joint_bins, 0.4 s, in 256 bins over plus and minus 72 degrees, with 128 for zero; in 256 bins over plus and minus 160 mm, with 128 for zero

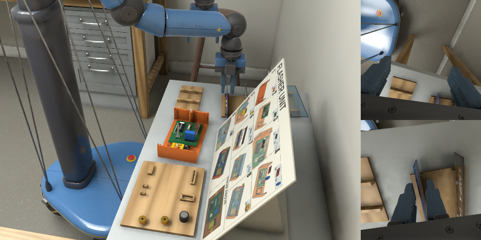R joints -23 22 60 0 -82 108, 523 -29 46, 0 0 -100, 100 8 0, 20. L joints -12 -2 108 0 -106 -71, 413 147 137, 0 0 -100, 99 13 0, 94. Torso joints 807. Base. Camera 542 -1037 695, -14 77 -62, 98 18 0

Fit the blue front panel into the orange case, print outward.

128 128 127 128 129 128 54 128 128 128 128 128 128 255 128 128 128 128
